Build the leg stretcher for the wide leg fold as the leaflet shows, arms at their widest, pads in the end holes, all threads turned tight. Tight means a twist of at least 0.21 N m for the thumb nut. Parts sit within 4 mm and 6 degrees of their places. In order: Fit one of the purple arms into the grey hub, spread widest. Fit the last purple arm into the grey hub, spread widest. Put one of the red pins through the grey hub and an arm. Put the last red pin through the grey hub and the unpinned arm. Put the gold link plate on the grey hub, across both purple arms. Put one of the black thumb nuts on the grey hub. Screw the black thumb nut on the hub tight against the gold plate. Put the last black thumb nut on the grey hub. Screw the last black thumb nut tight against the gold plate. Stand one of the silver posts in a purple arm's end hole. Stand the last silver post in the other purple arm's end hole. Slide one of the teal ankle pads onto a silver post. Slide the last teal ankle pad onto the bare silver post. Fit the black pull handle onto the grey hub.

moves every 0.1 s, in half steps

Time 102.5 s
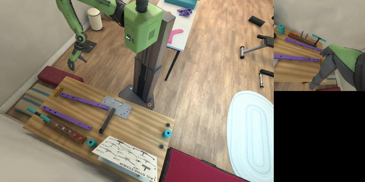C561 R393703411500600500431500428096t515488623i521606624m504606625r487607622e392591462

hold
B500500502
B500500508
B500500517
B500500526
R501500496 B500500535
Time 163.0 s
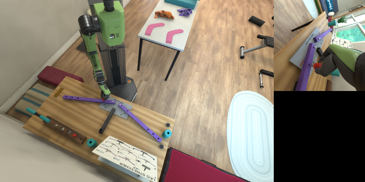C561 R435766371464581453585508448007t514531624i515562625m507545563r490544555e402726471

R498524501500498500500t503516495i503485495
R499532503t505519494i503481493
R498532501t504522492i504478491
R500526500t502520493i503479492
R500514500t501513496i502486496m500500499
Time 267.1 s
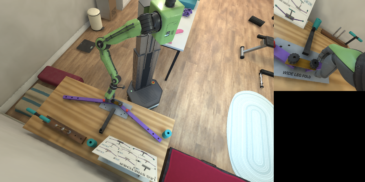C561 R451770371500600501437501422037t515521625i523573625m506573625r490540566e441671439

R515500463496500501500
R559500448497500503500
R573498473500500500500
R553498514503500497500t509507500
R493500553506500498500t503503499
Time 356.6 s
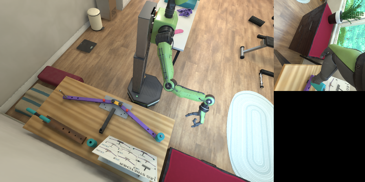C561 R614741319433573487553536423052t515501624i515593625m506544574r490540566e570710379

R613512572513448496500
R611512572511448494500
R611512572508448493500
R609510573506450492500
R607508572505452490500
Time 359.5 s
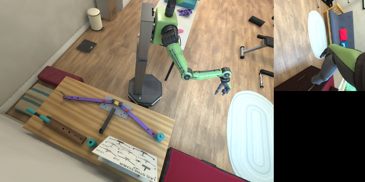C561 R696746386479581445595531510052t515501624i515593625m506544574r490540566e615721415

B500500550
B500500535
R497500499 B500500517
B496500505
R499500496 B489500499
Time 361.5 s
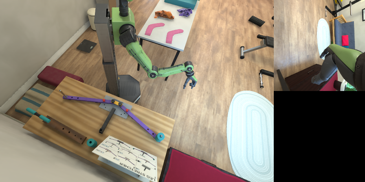C561 R624746395486581443593531521052t515501624i515593625m506544574r490540566e538721415

B466500500
B477500500
B488500500
B496500499
B500500493
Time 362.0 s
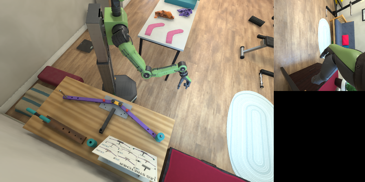C561 R610746394486581443593531521052t515501624i515593625m506544574r490540566e528721414

B501500485
B500500476
R497498497 B500500468
B500500461
R499500498500500500500 B500500454
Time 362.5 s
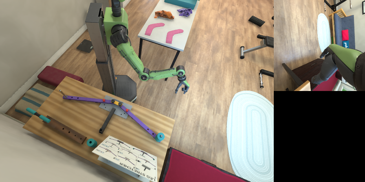C561 R602746380481581444594531512052t515501624i515593625m506544574r490540566e521721408

B500500448
B500500441
B500500435
B500500430
B500500426
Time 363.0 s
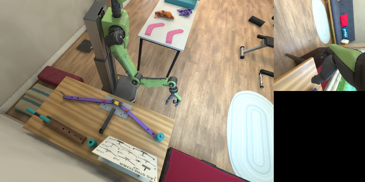C561 R577746350469581450595531491052t515501624i515593625m506544574r490540566e504721394

R498500501 B500500422
R497500499500502500500 B500500419
B500500416
B500500414
B500500412
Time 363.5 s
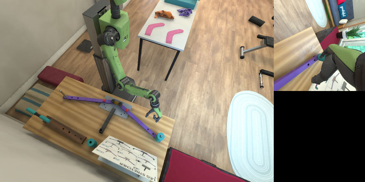C561 R532746319455581462588531464052t515501624i515593625m506544574r490540566e476721383

B500500412
B500500412
B500500414
B500500416
B500500418
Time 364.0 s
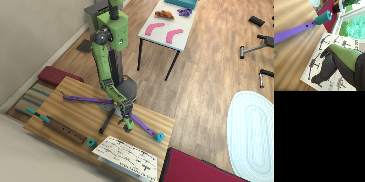C561 R478746302446581477572531438052t515501624i515593625m506544574r490540566e444721381

B500500421
B500500426
B500500431
B500500436
B500500441
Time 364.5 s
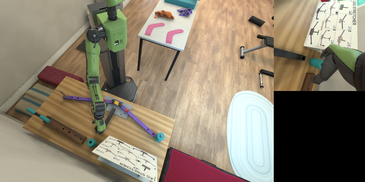C561 R430746302442581492553531421052t515501624i515593625m506544574r490540566e418721386

R503500501 B500500448
B500500455
B500500462
B500500469
B500500477
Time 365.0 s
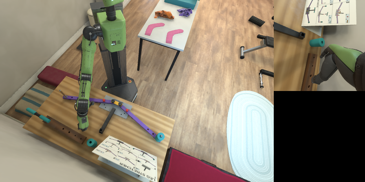C561 R404746307441581501541531414052t515501624i515593625m506544574r490540566e404721393

R502498499500498500500 B500500485
hold
hold
R502500499
hold
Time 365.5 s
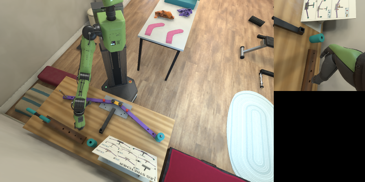C561 R398746309441581503539531413052t515501624i515593625m506544574r490540566e402721394

hold
hold
R521500487495494497500
R544502468488486496500
R574502450481476494500
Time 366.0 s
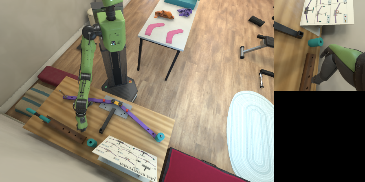C561 R404746304443582494545526415052t515501624i515593625m506544574r490540566e404721394

R593504437474472492500
R601506430470470491500
R595512432470472493500
R577518440475478496500
R555526452480484496500
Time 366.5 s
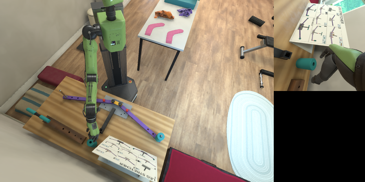C561 R427749287452580464565504424052t515501624i515593625m506544574r490540566e417720392

R527530468487492498500
R507530483
R497518492
R499508498
hold
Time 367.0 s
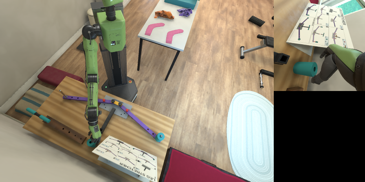C561 R429754283454579459567500425052t515501624i515593625m506544574r490540566e419719390

hold
hold
R494514496
R489526493500502500500
R486534490
R486534490
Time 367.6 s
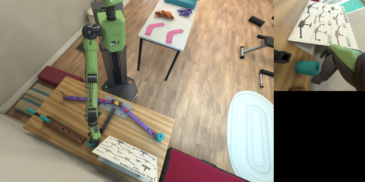C561 R427758282454579460566500425052t515501624i515593625m506544574r490540566e419718389

R489532491498502501500
R489530491
R491524492
R494520494
R497512497
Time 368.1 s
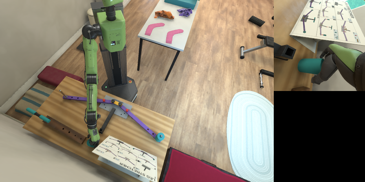C561 R424766280453579459565500424052t515501624i515593625m506544574r490540566e419715387

hold
hold
hold
Rt500506500i500494500
hold
Rt500506500i500494500
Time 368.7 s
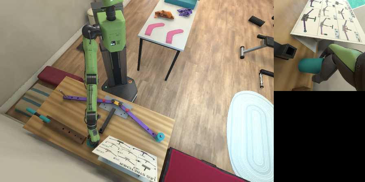C561 R424766279453578459565500424045t515506624i515587625m506544574r490540566e419715387

Rt500505500i500494500
Rt500505500i500494500
Rt500505500i500494500
Rt500504500i500495500
Rt500504500i500495500
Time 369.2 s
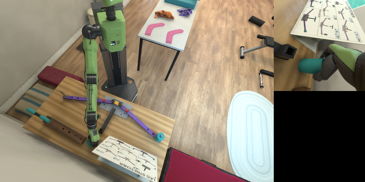C561 R424766279453578459565500424035t515512624i515580625m506544574r490540566e419715387

Rt500499500i501500500
Rt501507500i501492500m500500499
Rt502516498i502484498m500500497r500500497
Rt502524496i502477495
R500490500m500500497r500500497
